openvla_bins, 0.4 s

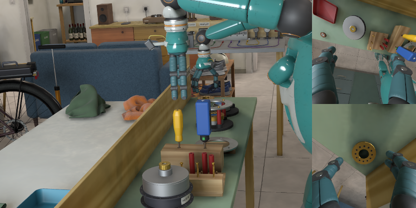R 236 -80 2393, 8 96 26, -84 20 -50, 102, tips 0 -60 145, 12 59 147, -12 59 147. L 63 -44 1318, 7 96 26, 7 -26 96, 126, tips 0 75 145, 12 -74 147, -12 -74 147. Base. Camera 637, -7 -96 -26

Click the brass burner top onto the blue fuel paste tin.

128 128 129 128 128 128 206 128 128 128 128 128 128 128 128 128 128 128 128 128 128 128 255 128 128 128 128 128 128 128 128 128 128 128 128
